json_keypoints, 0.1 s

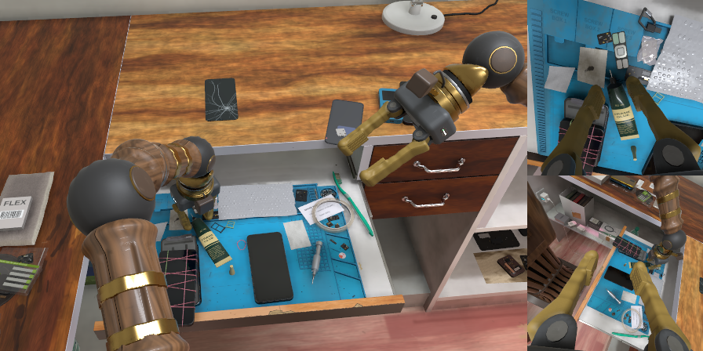R 429 7 353, -22 79 -57, 97 26 -1, 48. L 602 267 35, 15 8 -99, 47 -88 0, 33. Camera -19 187 812, 68 -7 -73, -10 -100 0
{"right": {"points": [454.4, -87.4, 421.9, 395.7, -1.5, 353.1, 461.4, 16.2, 352.7]}, "left": {"points": [583.9, 257.1, 153.0, 614.6, 243.3, 34.8, 589.5, 290.0, 34.7]}}

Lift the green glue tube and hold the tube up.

{"right": {"points": [454.5, -87.6, 421.8, 395.7, -1.6, 353.1, 461.5, 16.1, 352.7]}, "left": {"points": [583.5, 257.1, 141.6, 614.7, 243.3, 23.5, 589.7, 290.0, 23.3]}}
